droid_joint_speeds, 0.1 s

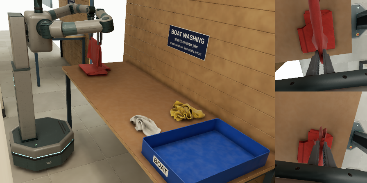R joints 100 31 -84 112 -78 97 -8, 528 -106 1112, -1 0 -100, -100 0 1, 12. L joints 103 32 -88 113 103 -94 -8, 526 113 1112, 0 0 -100, -100 -1 0, 11. Torso joints 741. Base. Camera -273 -2139 1611, 48 78 -40, 87 -49 8

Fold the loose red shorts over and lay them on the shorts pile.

[0.00, 0.02, 0.00, 0.02, 0.00, 0.00, 0.00, 0.95, 0.01, -0.02, 0.00, 0.00, 0.00, 0.00, 0.02, 0.95, 0.000, -0.022, 0.133, 0.00]
